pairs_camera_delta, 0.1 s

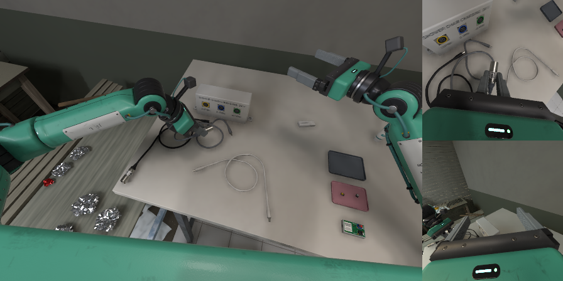R 244 -196 519, -65 -57 51, 76 -52 39, 110. L -30 -33 650, 56 34 76, 44 65 -62, 17. Camera 603, 0 -59 -80

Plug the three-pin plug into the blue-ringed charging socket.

R: position x=+0 y=+0 z=+0 | L: position x=+7 y=-6 z=+9 rotation rx=-2.1 ry=-1.5 rz=-9.5 grip=-17
